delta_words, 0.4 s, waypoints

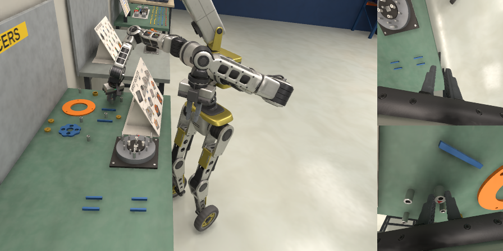R -368 789 1349, -23 94 25, -74 0 -68, 21. L 70 472 742, -2 100 -5, 93 0 -36, 18. Base. Camera 824, 7 56 82, 99 -12 0

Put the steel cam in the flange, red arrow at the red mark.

R right 2 up 49 near 50 tipaway 0 close 20 L right 1 B500500500
